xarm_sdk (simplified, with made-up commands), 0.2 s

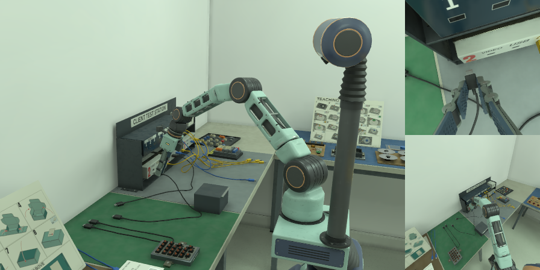R 668 -267 897, 37 1 -93, 0 -100 -1, 20. Base. Camera -48 1264 1536, 31 -91 -27, -95 -33 2
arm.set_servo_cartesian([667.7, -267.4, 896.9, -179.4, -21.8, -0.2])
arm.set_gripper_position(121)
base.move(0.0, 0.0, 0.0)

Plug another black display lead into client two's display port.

arm.set_servo_cartesian([672.9, -306.4, 895.8, -179.7, -22.1, -0.1])
arm.set_gripper_position(0)
base.move(0.0, -0.1, 0.0)
